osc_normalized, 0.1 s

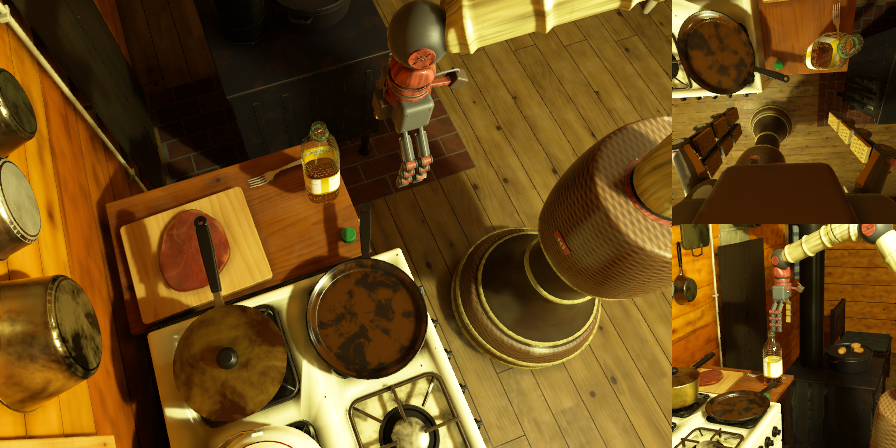R 606 -194 305, 1 0 -100, -2 -100 0, 132. Camera 861 211 1081, -13 -36 -92, -94 34 0

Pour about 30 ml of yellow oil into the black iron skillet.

[0.007, -0.019, -0.028, -0.006, -0.057, -0.066, -1.00]
